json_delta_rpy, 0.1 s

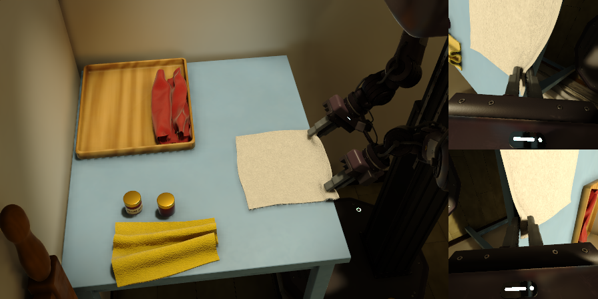R 184 -103 20, 71 0 -71, 71 0 71, 13. L 185 81 19, 67 0 -74, -73 -17 -66, 10. Base. Camera 547 810 1039, -8 -65 -75, -99 12 0

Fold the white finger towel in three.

{"right": {"position": {"x": -0.3, "y": -0.3, "z": -0.3}, "grip": 0.10}, "left": {"grip": 0.06}}
